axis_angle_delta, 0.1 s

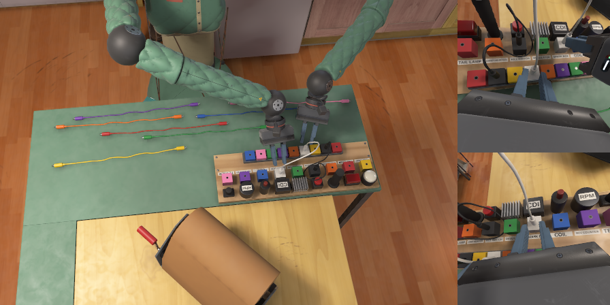R 857 277 82, 71 7 -70, 11 -99 0, 23. L 784 389 80, 67 -21 -71, -30 -95 0, 23. Base. Camera 1468 -5 1451, -43 7 -90, 11 99 2

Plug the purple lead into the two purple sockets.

right position: -2.8 -0.6 2.6; rotation: -0.63 0.50 0.59 0.4
left position: -1.5 0.1 2.0; rotation: 0.44 0.65 -0.62 0.3
base: 0.0 0.0 0.0
